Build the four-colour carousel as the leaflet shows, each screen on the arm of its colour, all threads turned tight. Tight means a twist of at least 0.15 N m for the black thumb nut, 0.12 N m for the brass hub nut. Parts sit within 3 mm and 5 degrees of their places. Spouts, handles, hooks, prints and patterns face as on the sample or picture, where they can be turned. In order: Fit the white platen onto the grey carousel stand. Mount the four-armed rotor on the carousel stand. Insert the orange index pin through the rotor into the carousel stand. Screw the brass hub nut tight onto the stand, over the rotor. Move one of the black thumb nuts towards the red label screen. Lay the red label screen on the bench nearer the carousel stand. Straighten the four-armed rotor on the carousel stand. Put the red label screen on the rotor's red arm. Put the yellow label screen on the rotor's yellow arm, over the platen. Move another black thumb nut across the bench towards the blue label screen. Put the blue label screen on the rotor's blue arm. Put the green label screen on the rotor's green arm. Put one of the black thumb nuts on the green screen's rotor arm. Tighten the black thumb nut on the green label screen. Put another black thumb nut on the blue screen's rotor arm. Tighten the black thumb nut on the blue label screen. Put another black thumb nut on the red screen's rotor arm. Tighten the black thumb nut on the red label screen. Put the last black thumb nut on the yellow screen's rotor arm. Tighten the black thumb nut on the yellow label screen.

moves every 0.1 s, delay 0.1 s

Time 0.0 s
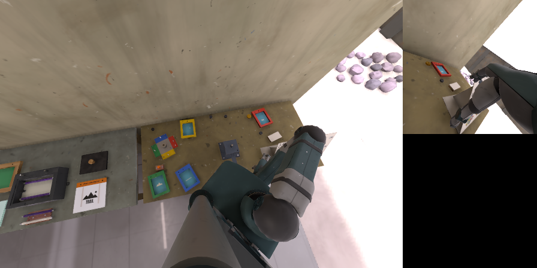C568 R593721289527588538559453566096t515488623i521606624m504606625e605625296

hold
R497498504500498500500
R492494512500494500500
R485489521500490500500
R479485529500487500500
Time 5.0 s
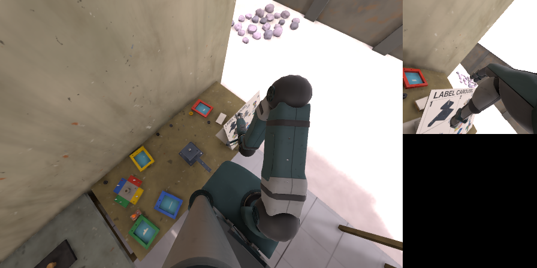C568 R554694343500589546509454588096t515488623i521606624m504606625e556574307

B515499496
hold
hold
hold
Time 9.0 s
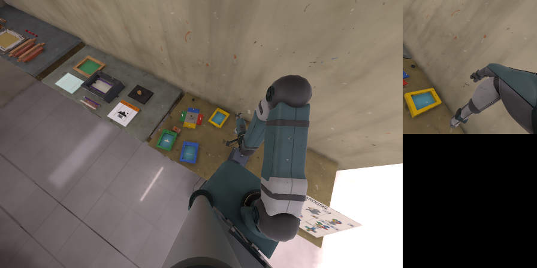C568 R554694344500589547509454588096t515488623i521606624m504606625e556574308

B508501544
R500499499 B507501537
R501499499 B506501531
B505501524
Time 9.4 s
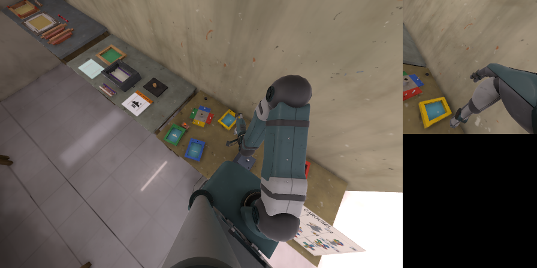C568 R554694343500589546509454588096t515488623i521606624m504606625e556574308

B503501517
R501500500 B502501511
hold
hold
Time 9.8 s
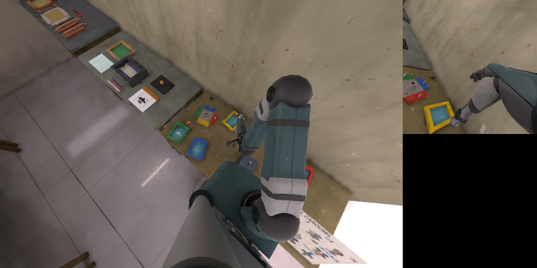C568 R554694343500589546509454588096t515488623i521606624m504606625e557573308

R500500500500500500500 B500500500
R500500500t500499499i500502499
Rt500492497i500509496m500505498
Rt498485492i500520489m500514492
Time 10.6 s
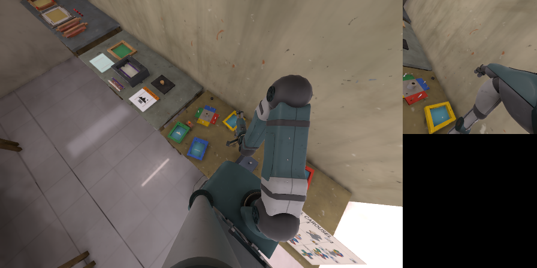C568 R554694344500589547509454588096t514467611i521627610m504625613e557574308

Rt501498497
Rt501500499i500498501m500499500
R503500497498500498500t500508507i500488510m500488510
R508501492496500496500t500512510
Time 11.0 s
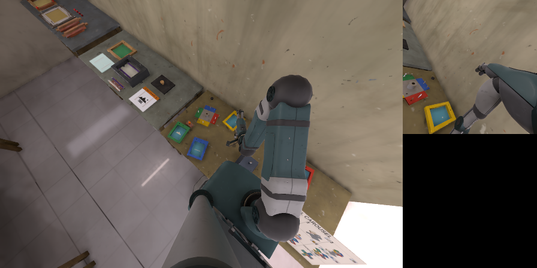C568 R555694343501589545509455589096t515466608i521627610m504627611e557573307

R514502486493499493500i500492506m500493506
R519503481489499490500t500505504i500498501m500499500
R523503477487498489500t500503501i500493503m500496501
R526504475485498488500t500496497i500498501m500498501
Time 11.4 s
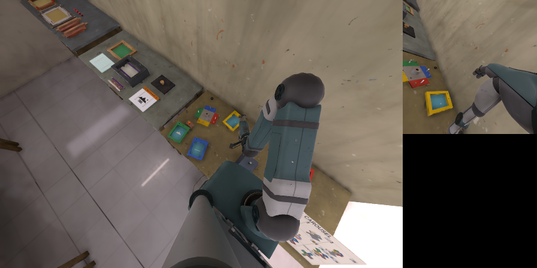C568 R561696337511593535503465593096t515476617i521619616m504620617e560570305

R527504474484497488500t500498499i500499501m500498502
R528504474484497489500t500501501
R529505473484497490500t500505502i500497501m500498500
R530505473483497491500t501519507i500487505m500492502
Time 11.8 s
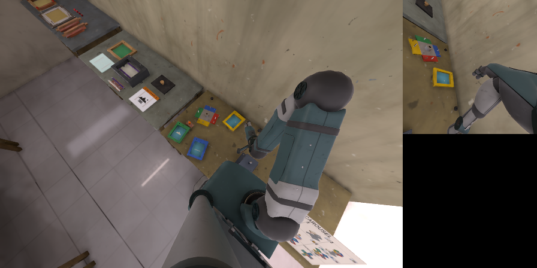C568 R575698323527596512493490599096t515476617i521616618m504617619e569562299

R530505472482496493500t500503501i500499500m500499500
R531505471482496494500t500497499i500505498m500502500
R532505470482495495500i500508497
R534506470481495496500
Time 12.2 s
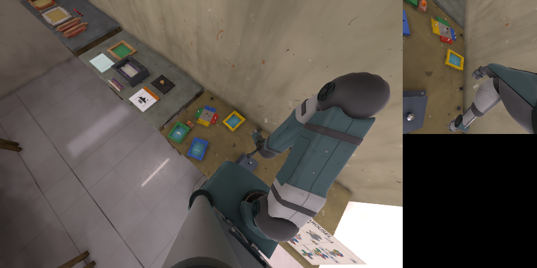C568 R586700312535593491488514598096t515480618i521615618m504616619e575558294

R535506469481495498500
R536506468481495500500
R537506466481495502500
R539506465482495504500
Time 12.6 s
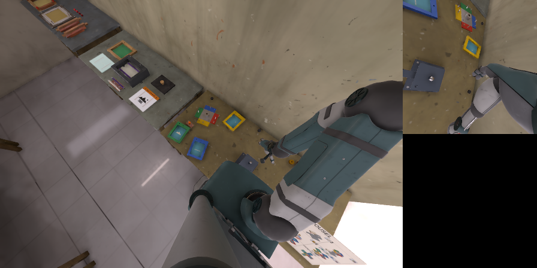C568 R600702298539587469481540589096t515477617i521617618m504617619e586556287

R540507464483495507500
R541507463484494509500
R541507462486494511500
R541507462488494513500
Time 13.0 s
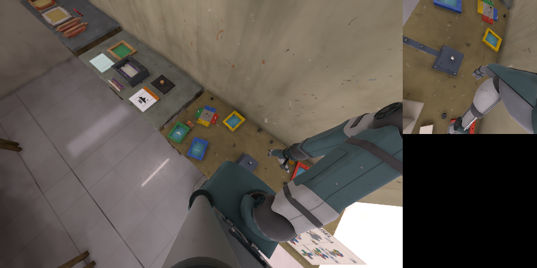C568 R617705282533581452468558575096t515477617i521617618m504617619e599558278

R541507462490493515500
R540507463492493516500
R539507465495493517500
R538506466497493517500
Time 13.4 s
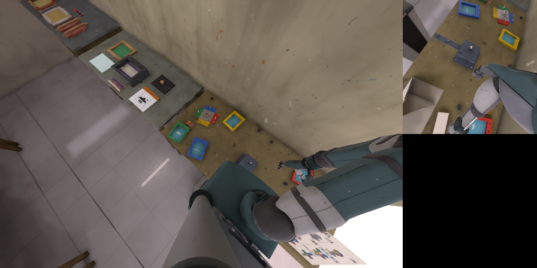C568 R634708265520580443447558562096t515477617i521617618m504617619e614565267

R536506467499494517500
R535506468501494518500
R535506469503493517500
R534506470505493517500
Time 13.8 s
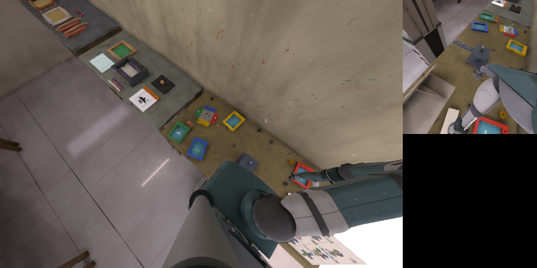C568 R649710249505583444428541555096t515477617i521617618m504617619e627578254

R533505471506494517500
R532505472507494516500
R529505474508495514500
R526504477508496512500
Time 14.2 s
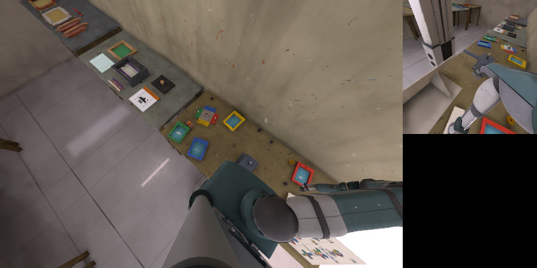C568 R663713236488587453415516551096t515477617i521617618m504617619e635596243

R520503483506497509500
R514503490504498506500
R508502496502498503500
R503500500501499501500
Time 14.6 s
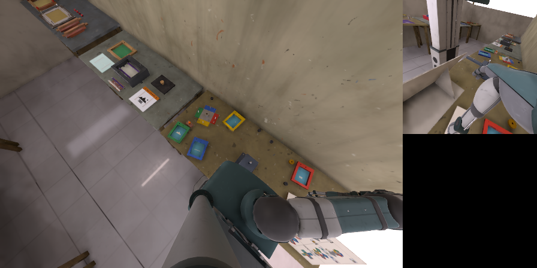C568 R670714228478589460412500548096t515477617i521617618m504617619e636617235

hold
hold
hold
hold
R500501500
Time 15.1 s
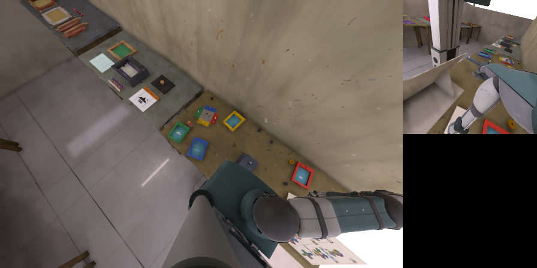C568 R671714229478589460412500547096t515477617i521617618m504617619e636617235

R499504500e500503500
R499508500e501508501
R500513500e500513500
R501518500e500519500
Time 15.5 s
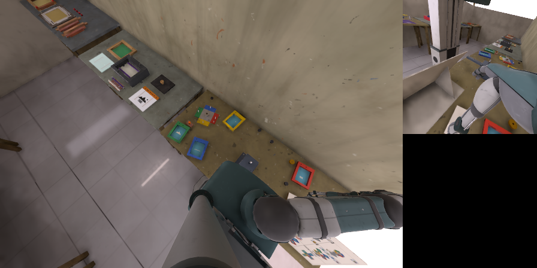C568 R670715229478589460412500547096t515477617i521617618m504617619e636617235

R500523500e500524500
R500523500e500524500
R500522500e500522500
R500523500e500522500
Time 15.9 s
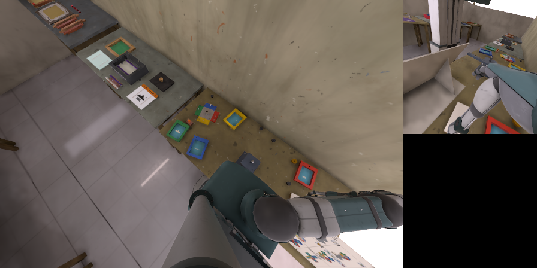C568 R671716229478589460412500547096t515477617i521617618m504617619e636618235

R500522500e500522500
R500521500e500521500
R500521500e500521500
R500522500e500521500
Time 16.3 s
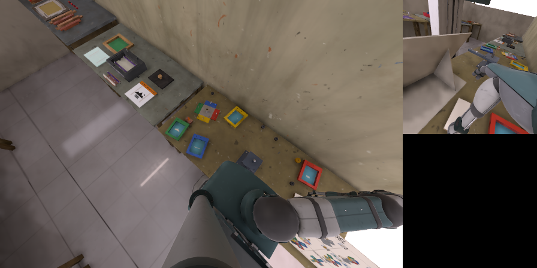C568 R671716229478589460412500547096t515477617i521617618m504617619e636618235

R500523500e500523500
R500523500e500523500
R500522500e500522500
R500522500e500522500
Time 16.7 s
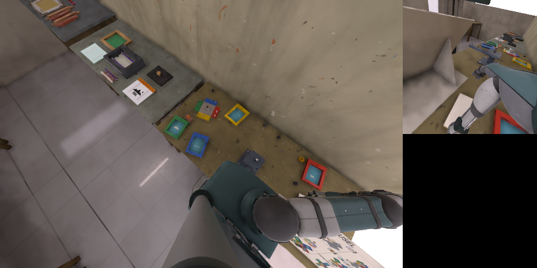C568 R671716229478589460412500547096t515477617i521617618m504617619e636618235

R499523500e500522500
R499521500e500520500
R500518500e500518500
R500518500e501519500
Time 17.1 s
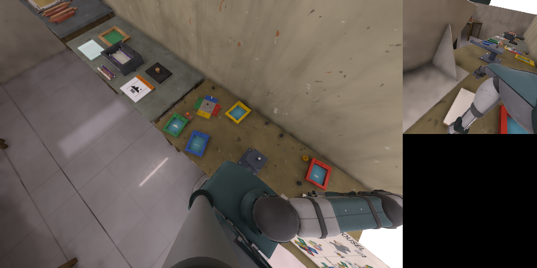C568 R670716229478589460412500547096t515477617i521617618m504617619e636618235

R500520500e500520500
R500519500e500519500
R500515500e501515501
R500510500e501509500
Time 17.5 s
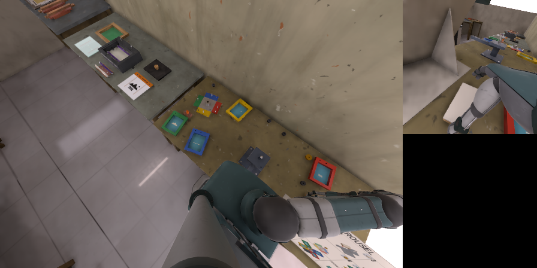C568 R670716229478589460412500547096t515477617i521617618m504617619e636618235

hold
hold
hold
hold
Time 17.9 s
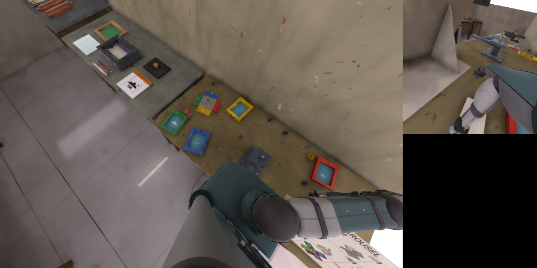C568 R671714229479589460412500547096t515477617i521617618m504617619e637616235

hold
R497503507500498500500
R495506515500497501500
R494507518500496501500
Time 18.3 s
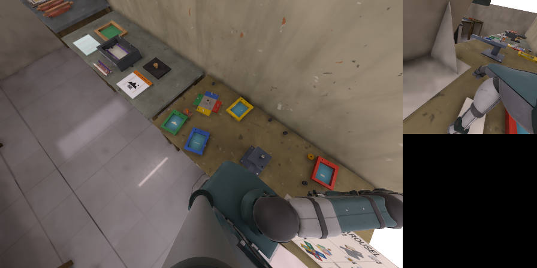C568 R670715231479589460411500546096t515477617i521617618m504617619e637616236

R494508517500496501500
R496508511500497501500
R498508505
R499508501
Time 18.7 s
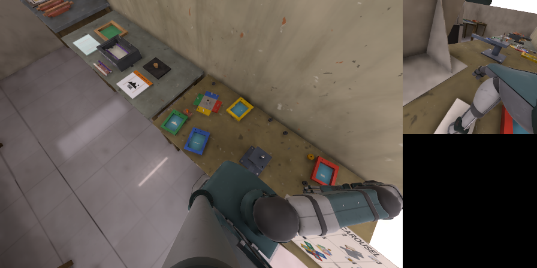C568 R668718237480589458409499541096t515477617i521617618m504617619e636619241

R500508500
hold
Rt498500500
Rt496500500
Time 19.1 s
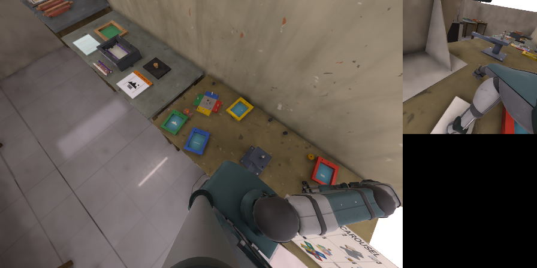C568 R668720237480589458409499541096t518477617i521617618m504617619e636621241

hold
R499502497t495500500
R494502497
R489502496t494501500
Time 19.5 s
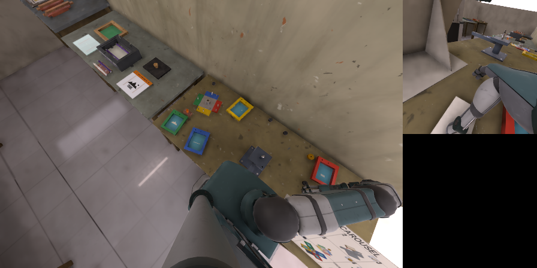C568 R668720237481589458409500541096t518476617i521617618m504617619e636620242

R484502495
R482502495
R481502495t495502500
R481502494
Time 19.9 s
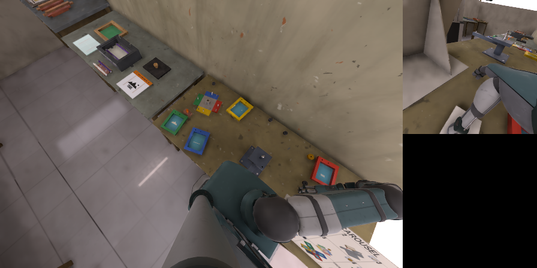C568 R662720237481589458409500541096t516475616i521617618m504617619e636613242

R481502494
R481502494t496503501
R483502494
R486502495
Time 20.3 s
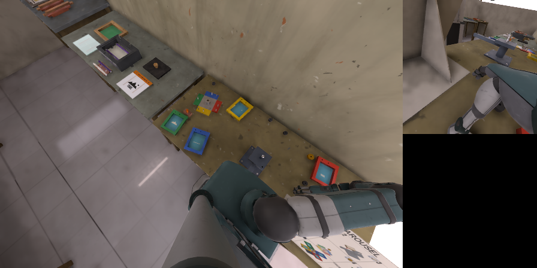C568 R654720236482589458409501541096t514476616i521617618m504617619e636606242

R491502495
Rt501500500
Rt503499500
Rt504499500
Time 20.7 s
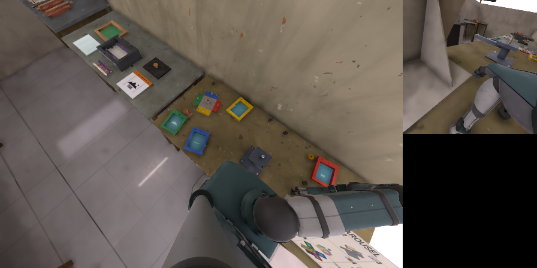C568 R651721235480589458409499541096t512478617i521617618m504617619e636605241

R500498500
R501490500499501499500t501499500
R502483500497503497500t500498499i500501499m500502499
R503481500494506495500
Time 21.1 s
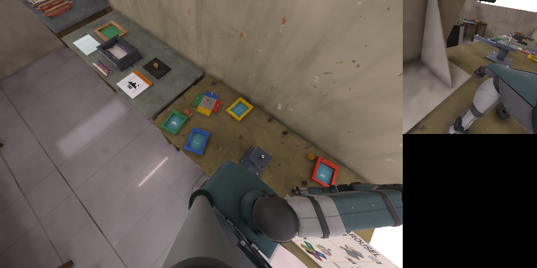C568 R651718234480589458409500542096t515477617i521617618m504617619e636603241

R505483500492510493500m500501499
R507486500490512491500
R507488500490513490500
R507489500491513490500
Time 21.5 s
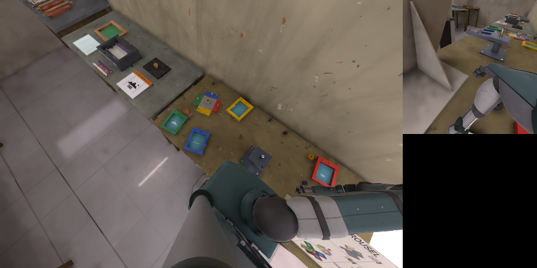C568 R654711234483585450418516555096t515476616i521618617m504618618e634594241

R507489500491514490500
R507490500491514491500
R507490500492515491500
R507491499493515491500
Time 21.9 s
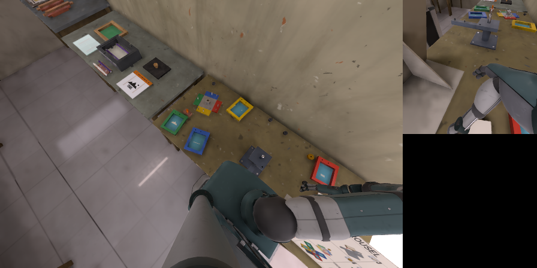C568 R657706234484580442434535567096t515476616i521618617m504618618e633587241

R508492499493515491500
R507494499494515491500
R508494499494515490500
R508494499494516491500
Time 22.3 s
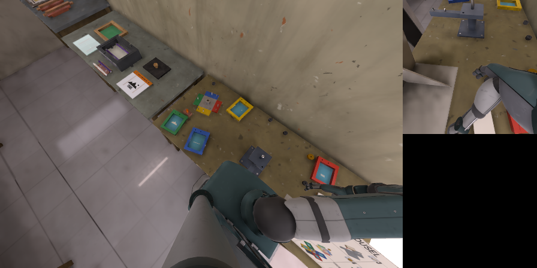C568 R660703234481576438457550575096t515476616i521618617m504618618e631581240

R508495499495516491500
R507497499495516491500
R507497499496516491500
R508497498496517491500
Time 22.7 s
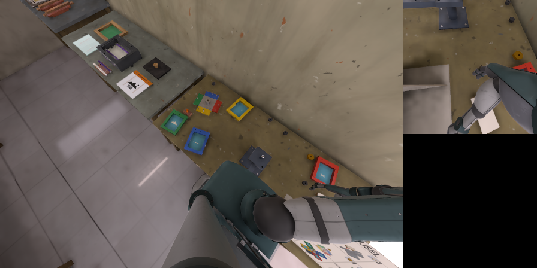C568 R663701234476574438483560578096t515476616i521618617m504618618e629577239

R508498498497517492500
R507499499497516492500
R507500499498516491500
R507500498498517491500
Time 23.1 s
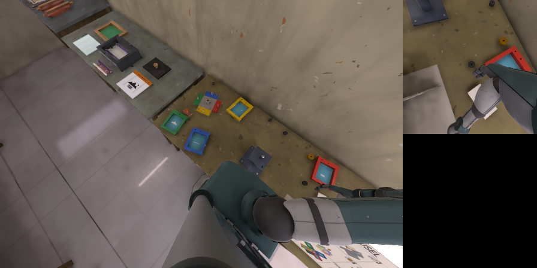C568 R666700233470575441511564576096t515476616i521618617m504618618e628574237

R507499498499518492500
R507500498499517492500
R508500499499517492500
R507499499500517491500
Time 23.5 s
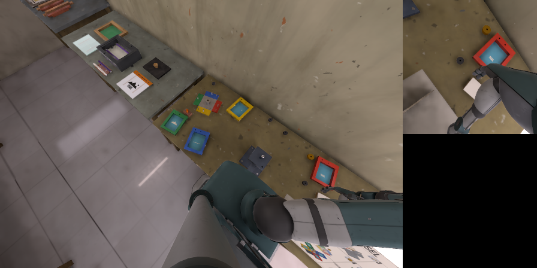C568 R669700233465578448538563568096t515476616i521618617m504618618e627571235

R507499498500517491500
R507499498501517492500
R507500498501517492500
R507500498502517492500
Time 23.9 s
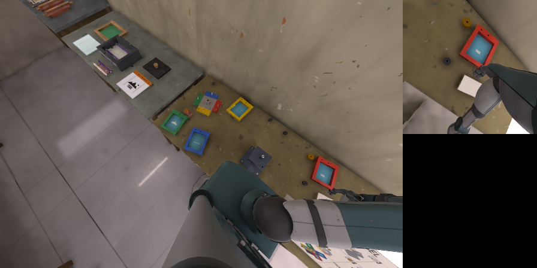C568 R672700233462583458561556556096t515476616i521618617m504618618e625569234

R506501498502517492500
R506502498503517492500
R506503498503517492500
R506503498503517491500
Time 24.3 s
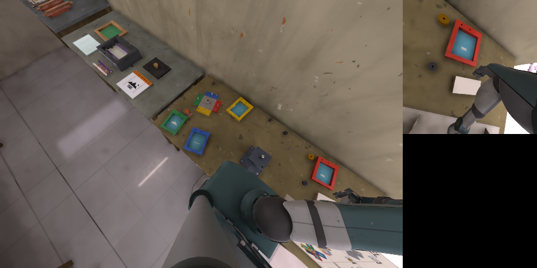C568 R675701232463588471580546539096t515476616i521618617m504618618e625567232

R506504498504517491500
R506505498504517492500
R506506498505516492500
R506506498505516492500
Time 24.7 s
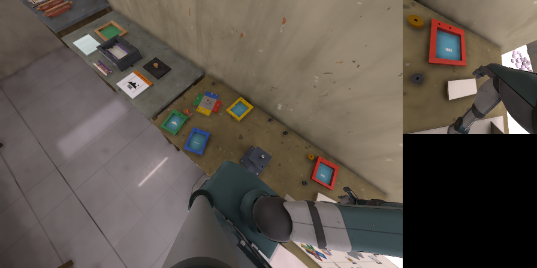C568 R678703232469594485592533519096t515476616i521618617m504618618e625567231

R506506498506516491500
R505508497506516491500
R505509497506516491500
R505509498507516492500
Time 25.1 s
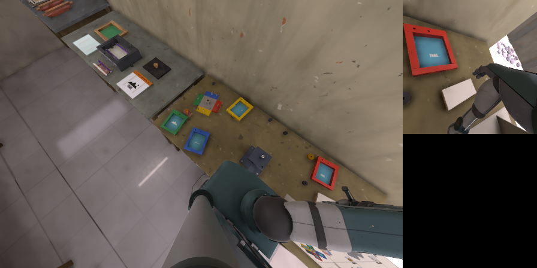C568 R681706231480598500598520498096t515476616i521618617m504618618e626569229

R505509498507515492500
R505510498508515491500
R505510498508515491500
R504510498508513492500
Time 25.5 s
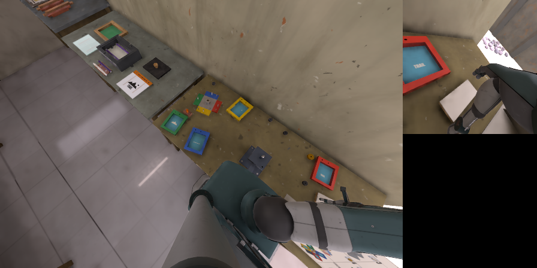C568 R684710231494599514597509477096t515476616i521618617m504618618e628573228

R504508498507511493500
R503506498505508495500
R502504498503505496500
R501503499
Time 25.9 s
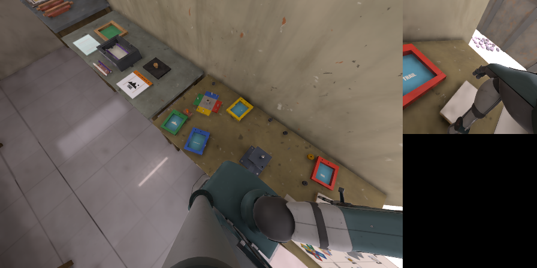C568 R686714231505597523593504463096t515476616i521618617m504618618e630577227

hold
R500499500500500500500
R500499500
R500500500t500502501i500496503m500496503
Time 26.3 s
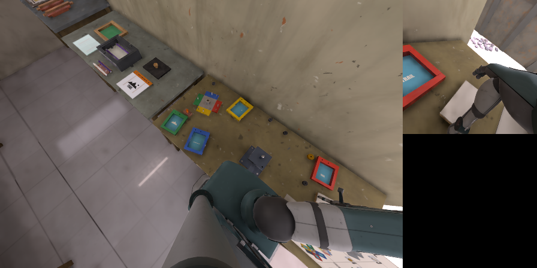C568 R686714231507597524593503462096t515476616i521618617m504618618e630578227

R499504500501502499500t500504502
R498508499502503498500i500499500m501500500
R498511499502503498500t500510504i500495501m500498500
R498511499502502499500t500503501i500498501m500499500
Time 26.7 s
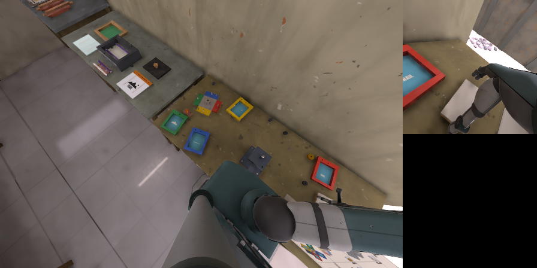C568 R685716231509596526592502460096t515479618i521615619m504616620e631580227

R499511500501501499500t500507502i500493503m500495502
R499511500t501514503i500488504m500493502
R500510500t501520505i500485505m500491503
R500509500t500496499i500504499m500502500
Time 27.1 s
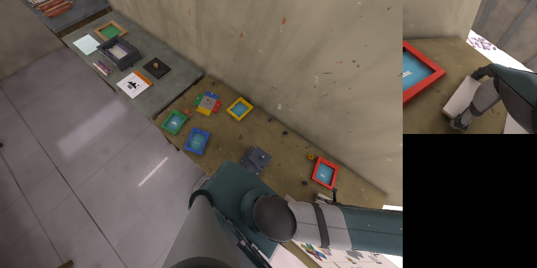C568 R685721231511596527591501458096t516487620i521608621m504610621e632584226

Rt499499500i500502499m500504499
Rt498500500
R500502500t499506502i500496502m499499501
Rt500507502
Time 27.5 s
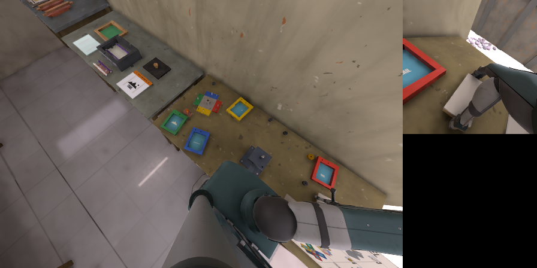C568 R685722230511596526591501458096t515486621i521610621m505611621e633586226

Rt500507502i500495502m499497502
R500502501500500501500t500507502i499493503m499496502
R500502501498497502500t500507502i499491503m499496502
R500502502496494503500t500509502i499490503m499496501
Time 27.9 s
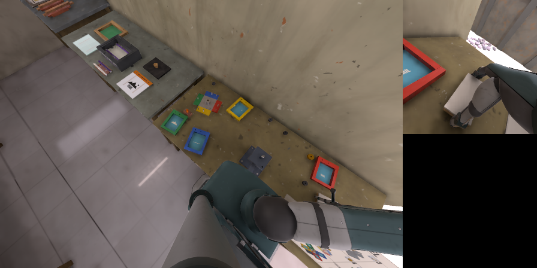C568 R686722230511596526591500459096t515488622i521610621m505610622e633586226

R500502503494491503500t500511503i500489504m500495502
R501502504492489504500t499513503i500489504
R501502505492488504500t498514503i500487504
R500502504493489503500t498517503i500486504m500495501
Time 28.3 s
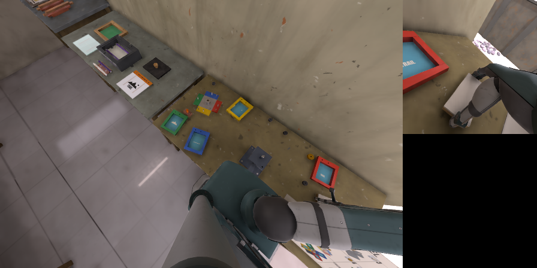C568 R686722230505598517596500472096t516487622i521610622m504608623e633585227

R500502504494491503500t498518503i500485504m500494501
R500502503496494502500t498519503i500484504
R500502502498497502500t499520503m500493501
Rt499521503i500483504
